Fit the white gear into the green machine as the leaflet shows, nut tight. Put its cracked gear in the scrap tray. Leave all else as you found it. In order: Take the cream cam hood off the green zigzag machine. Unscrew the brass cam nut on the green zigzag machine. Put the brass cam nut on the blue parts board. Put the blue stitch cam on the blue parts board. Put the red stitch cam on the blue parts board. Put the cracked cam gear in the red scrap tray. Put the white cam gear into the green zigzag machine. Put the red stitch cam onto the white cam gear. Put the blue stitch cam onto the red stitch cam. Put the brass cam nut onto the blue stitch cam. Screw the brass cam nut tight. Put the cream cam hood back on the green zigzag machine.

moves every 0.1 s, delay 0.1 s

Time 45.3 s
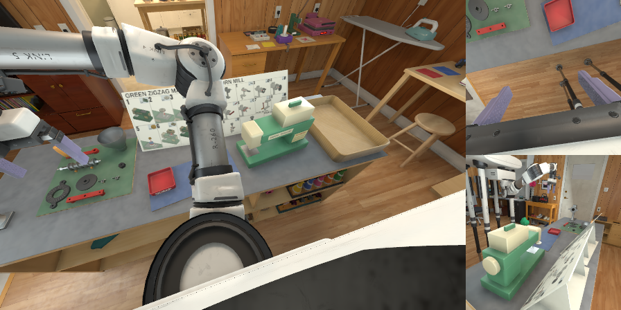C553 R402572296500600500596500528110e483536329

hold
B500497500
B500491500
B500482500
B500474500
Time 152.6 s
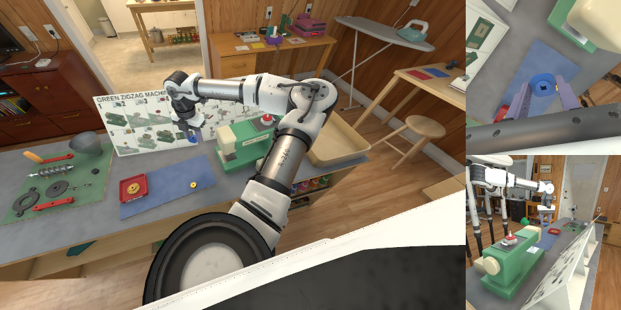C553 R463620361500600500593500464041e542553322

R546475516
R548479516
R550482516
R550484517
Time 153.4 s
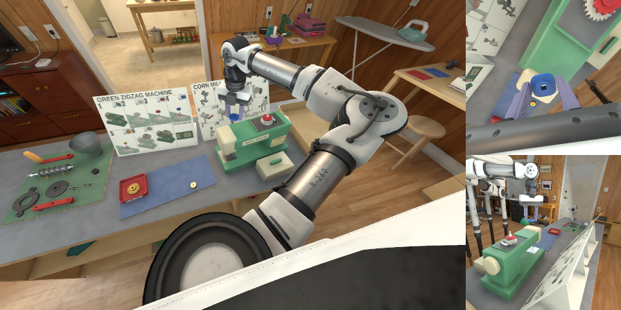C553 R505604375500600500593500464041e561550305

R552496517
R551498517
R550501517
R542504514
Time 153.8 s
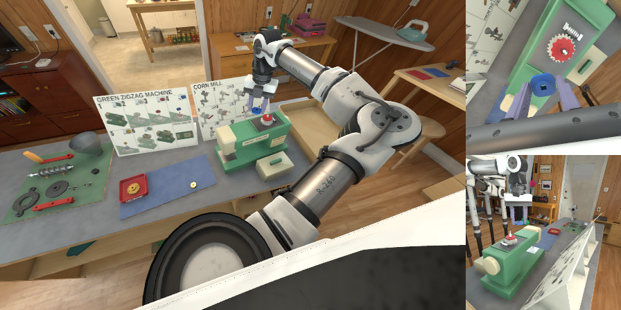C553 R528602382500600500593500464041e565552301

R529506510
R516505505
R506503502
hold
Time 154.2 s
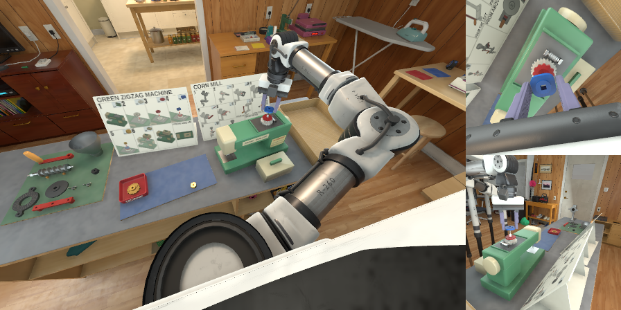C553 R539604386500600500593500464041e566554300

hold
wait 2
R499503500
R499507500500501500500
R500510500
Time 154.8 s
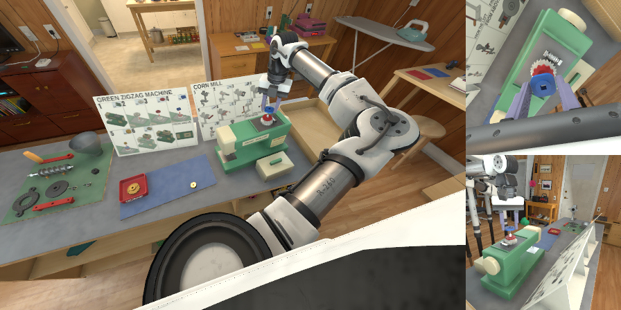C553 R539605386500600500593500464041e566555300

R500510500
R500511500
R500511500
R500509500
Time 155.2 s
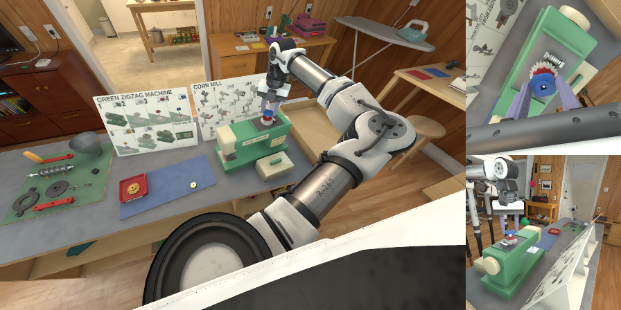C553 R539609386500600500593500463041e567557300

R500507500
R500504500
hold
hold
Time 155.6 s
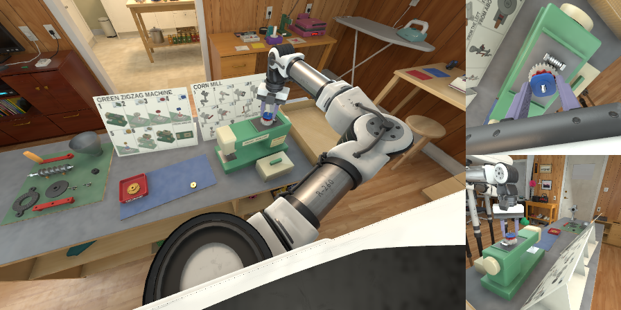C553 R539612386500600500593500463041e567558301

R500501500500500501510
hold
R500501500500500500500
hold
hold
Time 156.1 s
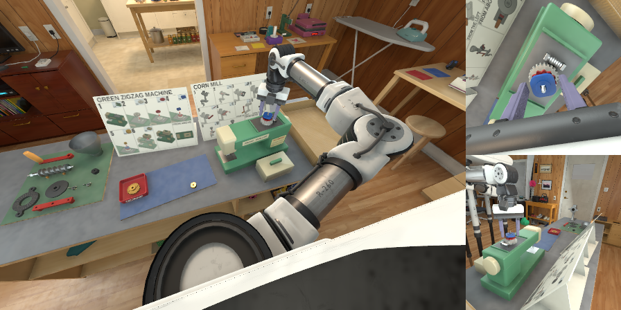C553 R539613386500600500593500463051e567558300

hold
R500494500
R500486500
R498478499
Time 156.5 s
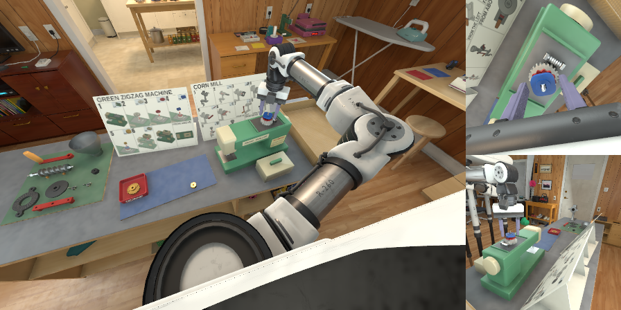C553 R539611386500600500593500463051e567558300

R494472496
R484473489
R470481479
R460491472
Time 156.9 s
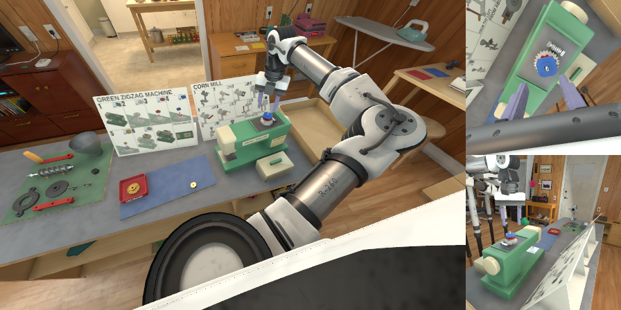C553 R534600383500600500593500463051e566552299

R455499469
R454506469
R454510469e499494498
R454513469
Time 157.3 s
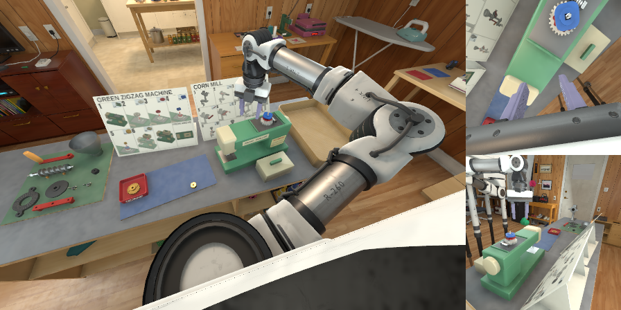C553 R515600370500600501593500463051e567549296

R455516469
R456519470
R457522471
R457524471
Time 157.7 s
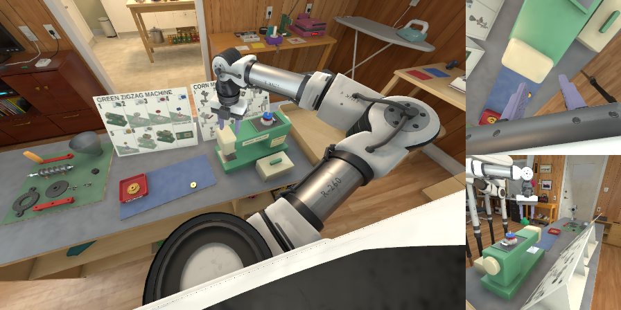C553 R495607356500600500593500463051e565548298

R458526472
R460528472
R461530473
R463533475
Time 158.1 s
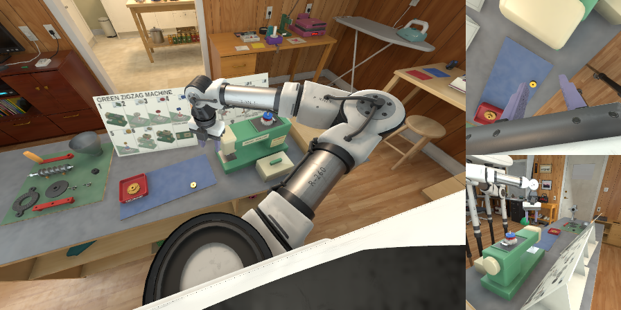C553 R477619344500600500593500463051e560550306

R465536477
R468540479
R471544480
R476546484
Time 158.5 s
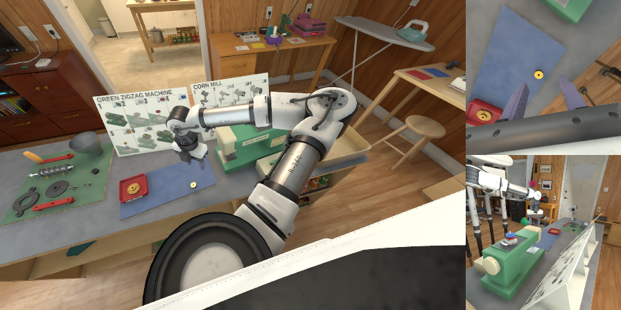C553 R463636334500600500593500463051e550555317

R483548488
R489543493
R494532496
R498518499
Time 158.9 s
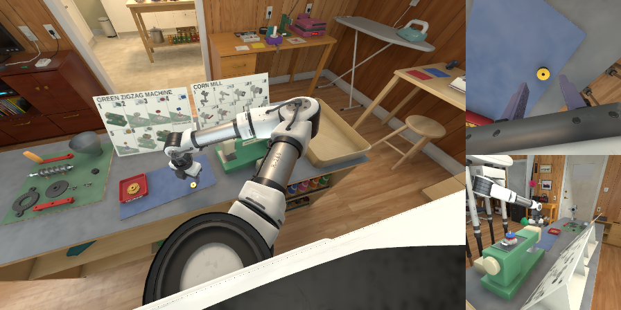C553 R456655329500600500593500463051e542565326

R500507500500500500500
hold
hold
R500505500500500500489
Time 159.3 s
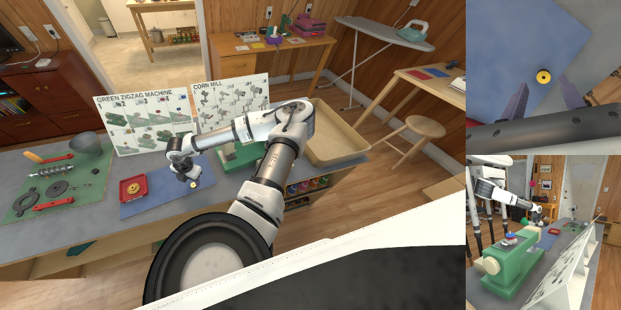C553 R456658329500600500593500463051e540568327

R501511500
R501515500
R500516500
R499513500
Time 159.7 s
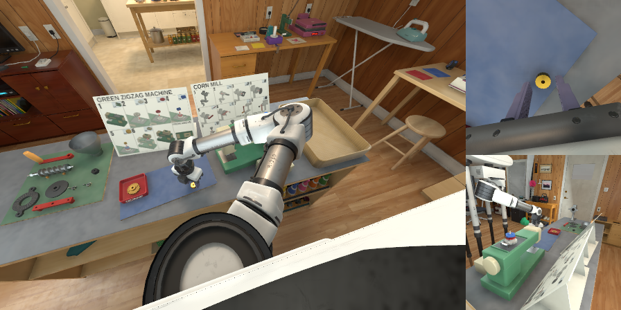C553 R456663329500600500593500463040e540570327

R500509500
R500505500
hold
hold
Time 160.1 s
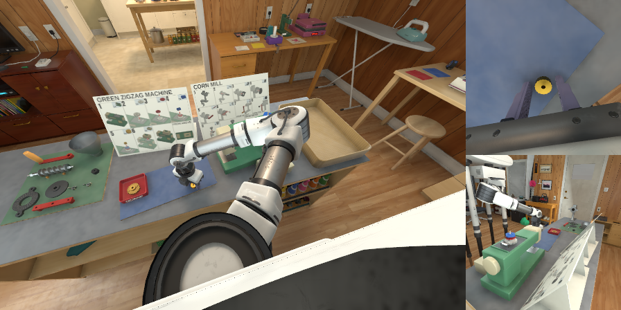C553 R456667329500600500593500463040e539573328

hold
R500499500500500500460
hold
hold
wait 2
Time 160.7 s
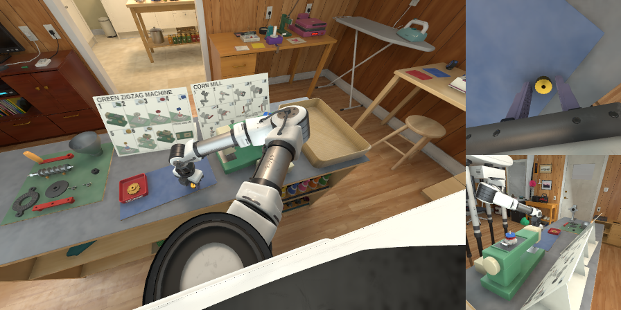C553 R456667329500600500593500463033e539573328

hold
R500496500
R500488500
R501475501
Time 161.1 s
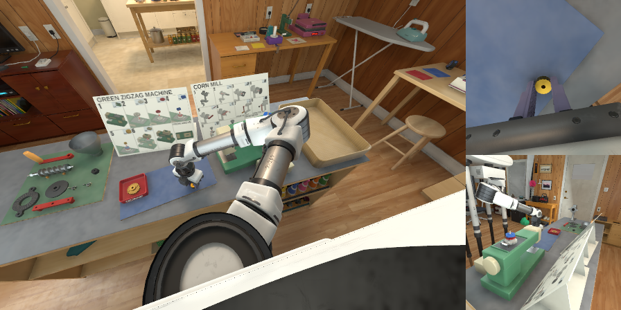C553 R456666329500600500593500463024e539573328

R502462501500498500500
R506453503500496500500
R510449506500496500500
R515450510500496500500
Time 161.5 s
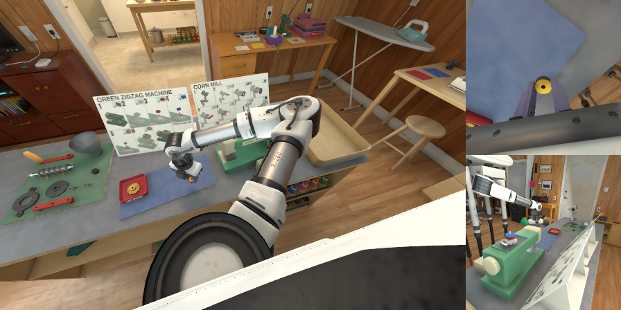C553 R457651330500600500594500466024e542563325

R520452514500496500500
R525456517499496500500
R529459520499496500500
R532463523500496500500
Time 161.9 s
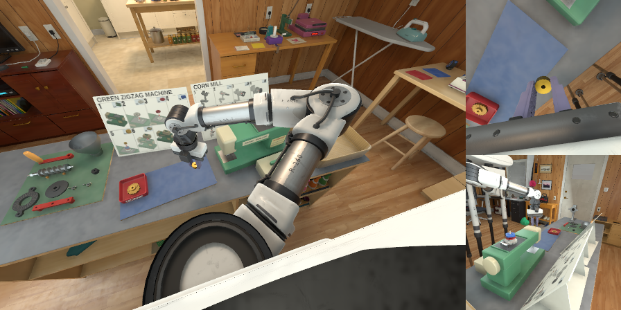C553 R465630336499600500596501472024e551552315

R535467525500496499500
R538472526500496499500
R540475527500496500500
R541478528500496500500
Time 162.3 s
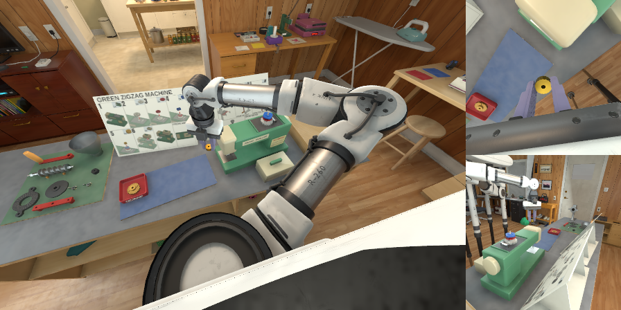C553 R480615346500600500597500478024e560548305

R542481528500496499500
R542485529500496499500
R543487530501496500500
R544489530501497500500
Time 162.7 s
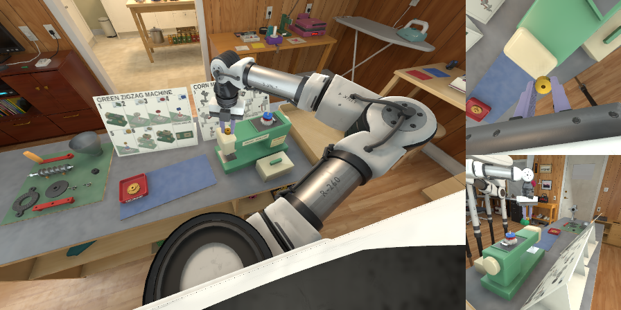C553 R498607358500600499599500484024e566549298

R544491530500497499500
R544494530500496499500
R544497531500496500500
R544499530501496500500
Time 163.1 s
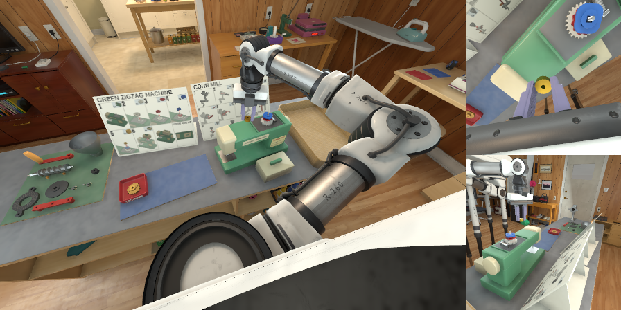C553 R518603371500600499599500489024e568551297

R543501529501496499500
R535503525501497499500
R524506517500498499500
R513506510
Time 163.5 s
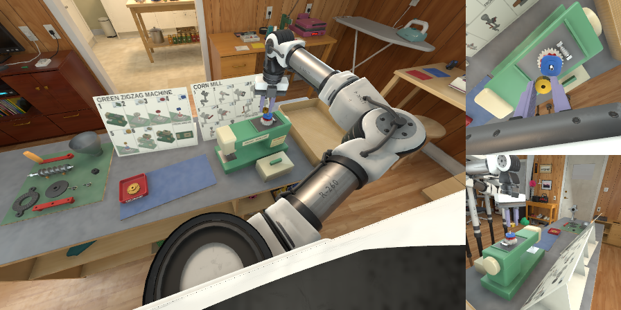C553 R536603384499600500600501495024e567554299

hold
R501500501501500500500
hold
hold
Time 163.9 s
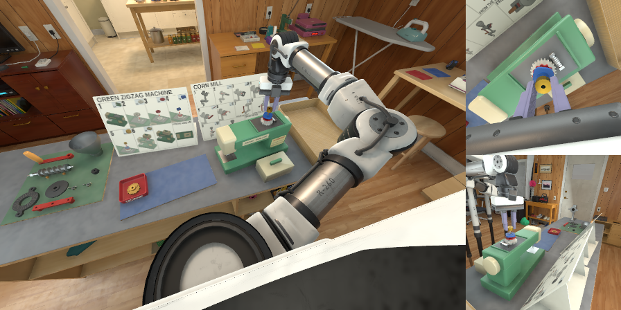C553 R539604386500600500600500496024e566555300

R499503500
R499506500
R499507500
R500507500
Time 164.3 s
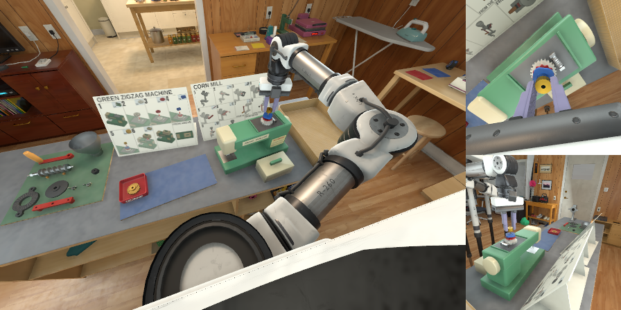C553 R539606386500600500600500496024e567556300

R500507500
R500506500
R500503500
hold
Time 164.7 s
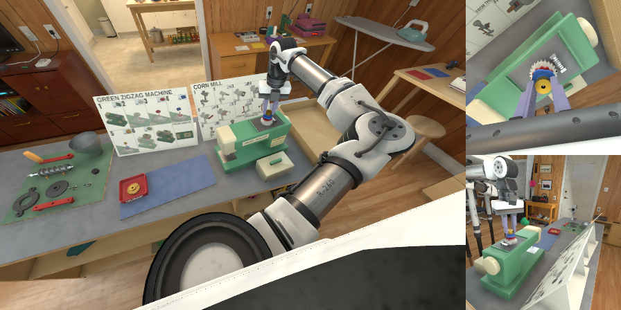C553 R539608386500600500600500496024e567557300

hold
R500503500500523500500
R500503500500546500500
R500503500500554501500
R500503500500555501500
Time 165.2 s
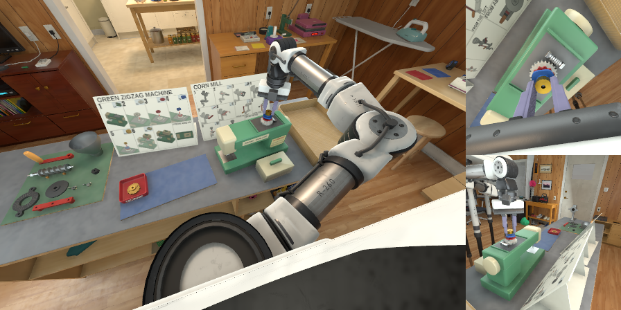C553 R539608386500600500593500464024e567556300

R500502500499556501500
R500502500499556501500
R500502500500556500500e497488499
R500502500500556500500
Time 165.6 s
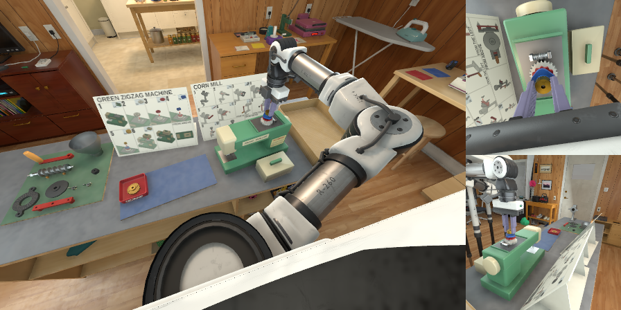C553 R539608386500600500537500407024e566553300

R500502500500556500500
R500502500499556500500
R500502500499556500500
R500502500500555500500e499497500
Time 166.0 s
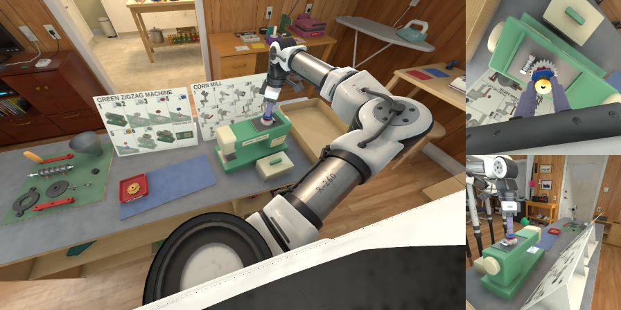C553 R539608386500600500455500411024e565548299

R500502500500555500500e501502500
R500502500500556501500
R500502500500556501500e500501501
R500502500499555500500e501504501
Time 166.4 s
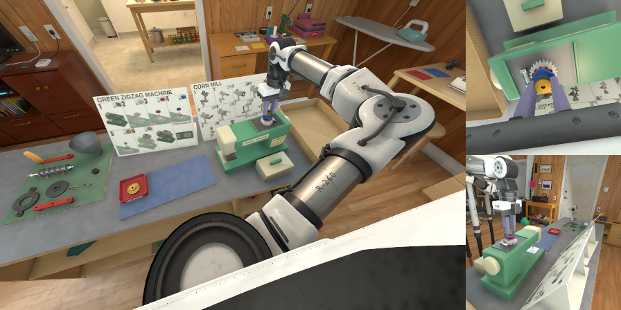C553 R539608386500600501404500473024e564547299

R500502500499555501500
R500502500500556501500
R500502500500556500500e500502501
R500502500499555500500
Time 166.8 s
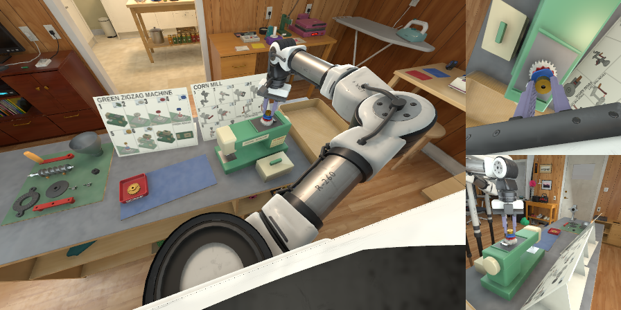C553 R539609386500600500415500553024e564546299

R499502500499555501500e500501500
R500502500500556500500e502504500
R500502500500556500500
R500502500500555501500e499497500
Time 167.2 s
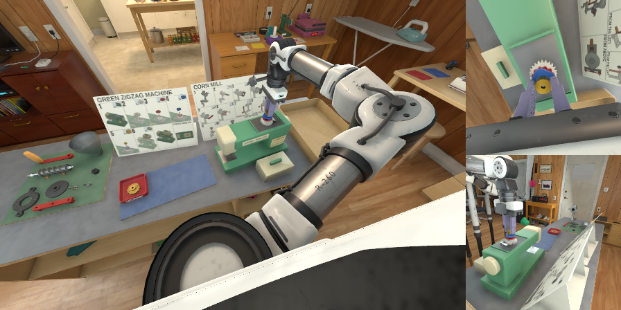C553 R539609386500600500482500598024e564547299

R499502500499555501500e501504501
R499502500499552500500
R499500500500533500500
R500498500
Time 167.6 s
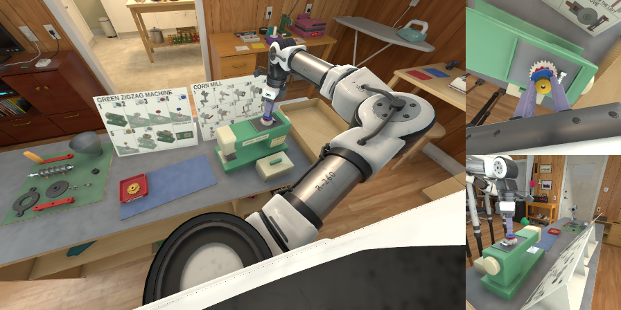C553 R539609386500600500559500581024e564546299

hold
hold
R499498500500500500511
hold
hold
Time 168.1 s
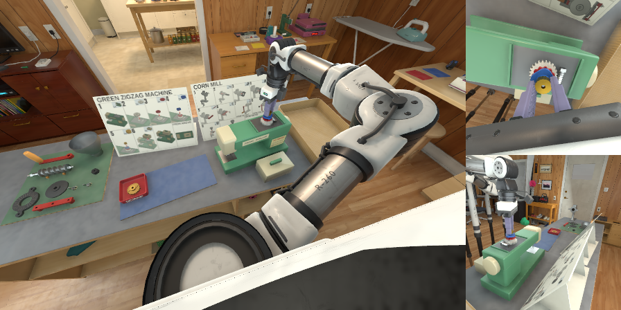C553 R539609386500600500567500575024e564545299

R500498500
hold
hold
R500500500500488500500
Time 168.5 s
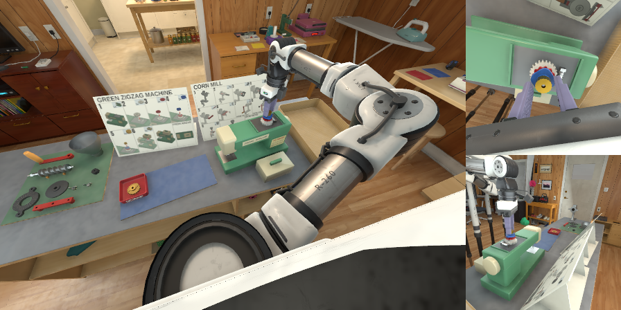C553 R539608386500600500567500575035e564545299

R500500500500466500500
R500501500500450500500
R500501500500445500500e505514501
R500500500500445500500
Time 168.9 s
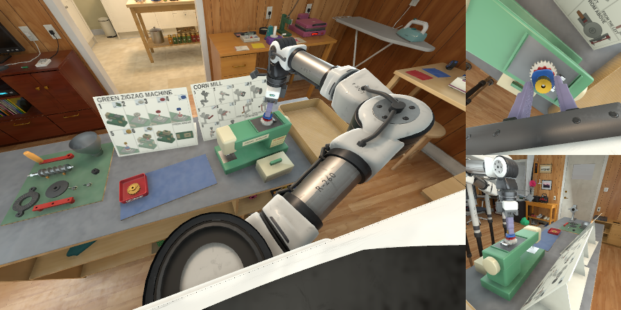C553 R539608386500600500518500598035e565548299

R501500500500445500500
R500500500500445500500
R500501500501445500500
R500501500501445500500
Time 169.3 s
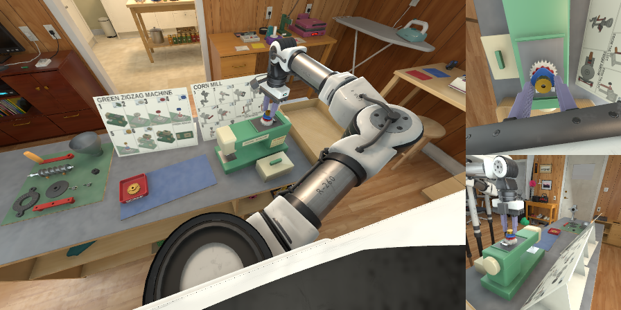C553 R539608386500600499440500580035e566553300

R501500500501445499500
R500500500500444499500
R500500500500444500500
R500501500500445500500
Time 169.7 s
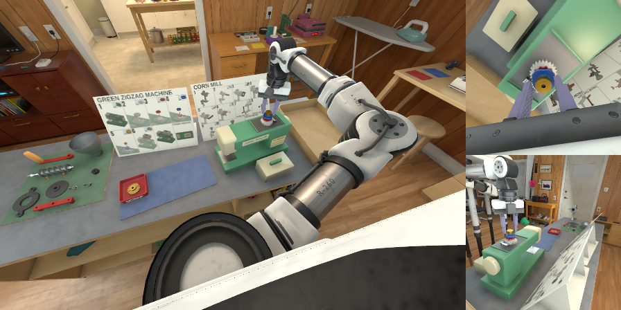C553 R539608386500600500400500509035e567556300

R500501500500445500500
R500500500500445500500
R500500500501445500500
R500500500501445500500
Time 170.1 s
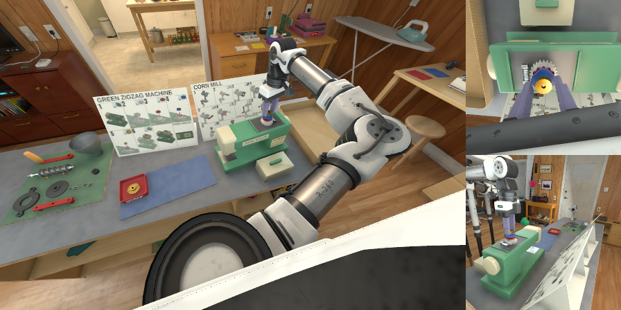C553 R539608386500600500426500433035e567559301

R500500500500445500500
R500501500500445500500
R500501500500444500500
R500500500500444500500
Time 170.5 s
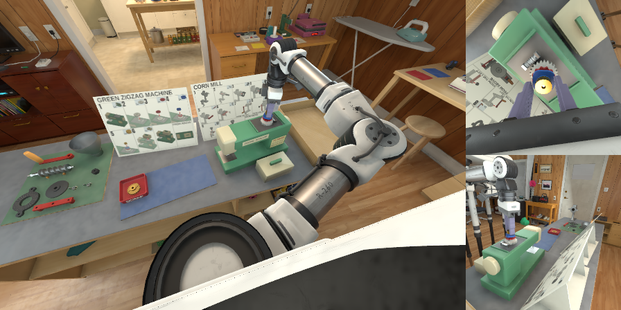C553 R539609386500600500500500400035e568561301

R500500500500445500500
R500501500501445500500
R500500500501445500500
R500500500500445499500
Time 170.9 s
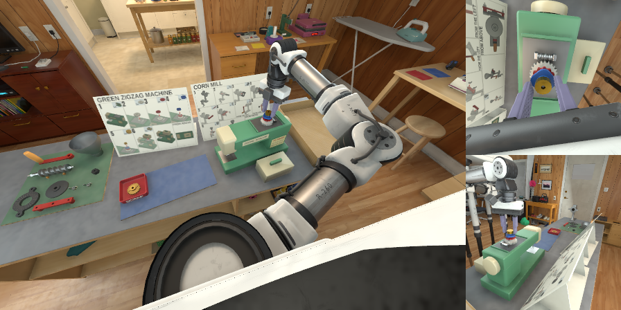C553 R539609386499600500574501433035e568563301

R500500500500445499500
R500500500500457500500
R500500500500479500500
hold
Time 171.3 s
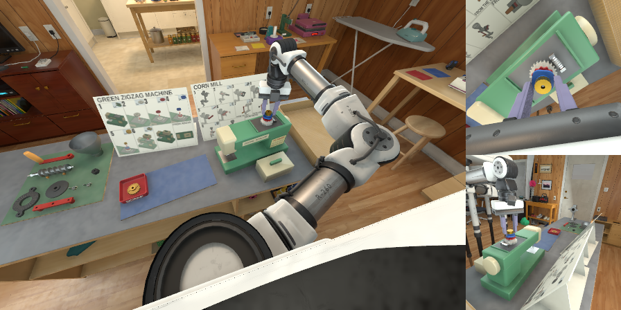C553 R539609386500600500600500496035e568565301

hold
R500500500500500500465
hold
hold
hold
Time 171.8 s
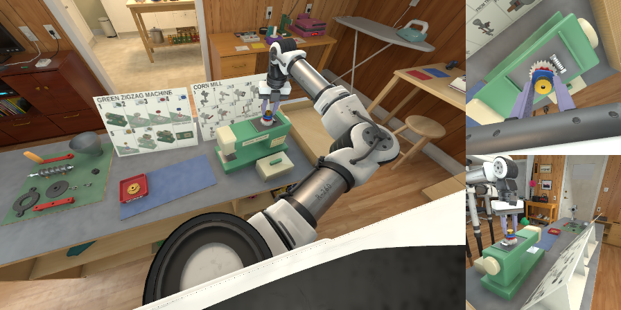C553 R539609386500600500600500497026e568565302

R500500500500504500500
R500500500500524500500
R500500500500544500500
R500500500500553500500
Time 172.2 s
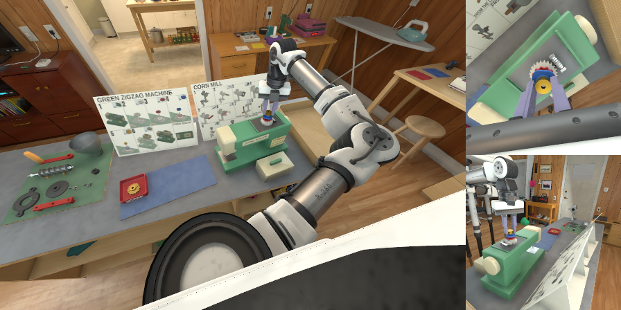C553 R539609386500600500598500482024e568564302

R500500500500555500500
R500500500500555501500e500499500
R500500500500555501500
R500500500500556500500
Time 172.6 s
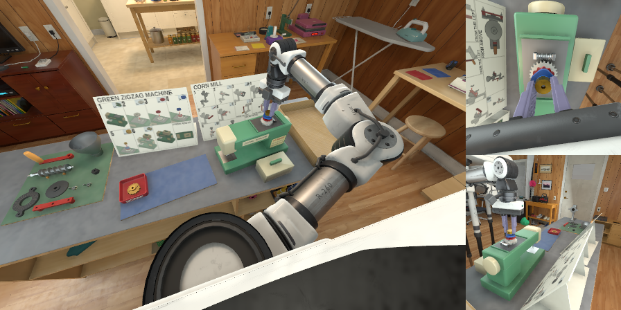C553 R539609386500600500555500416024e568563301

R500500500500556500500
R500500500500555501500
R500500500500555501500
R500500500499555500500
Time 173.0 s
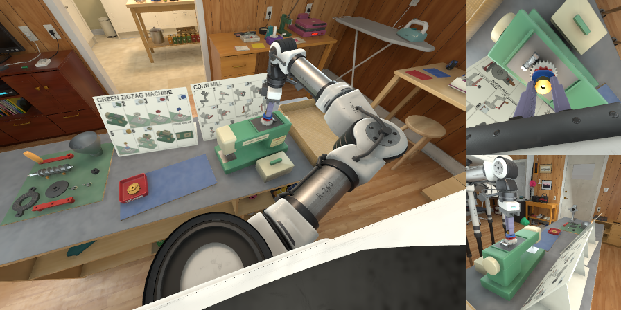C553 R539609386500600500475500403024e568561301

R500500500499555500500
R500500500500555500500
R500500500500556500500e499497501
R500500500500556501500
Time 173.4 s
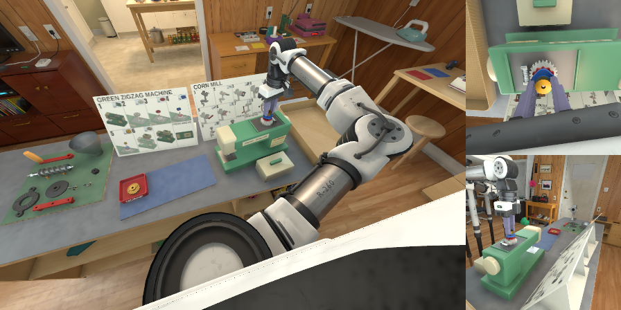C553 R539609386500600500412500453024e567558300

R500500500500555501500
R500500500499555500500
R500500500499555500500
R500500500500555501500
